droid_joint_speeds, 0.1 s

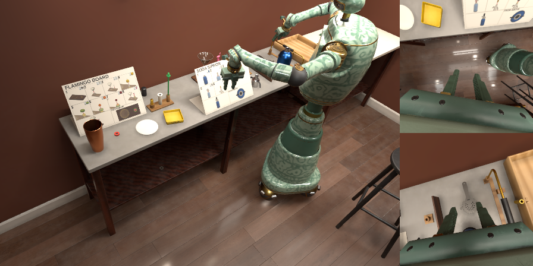R joints 40 85 -60 120 69 -79 -76, 394 -467 226, 38 -27 -89, -57 -82 0, 45. L joints 96 68 -90 79 129 -105 173, 487 468 353, 9 -11 -99, -79 -62 0, 34. Torso joints 473. Base. Camera 196 1778 1289, 22 -68 -69, -93 -37 6

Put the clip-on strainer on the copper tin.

[0.00, 0.00, 0.00, 0.02, 0.00, -0.01, 0.02, 0.59, 0.00, 0.01, 0.00, 0.00, 0.00, 0.00, -0.01, 0.69, 0.000, 0.018, -0.095, 0.30]
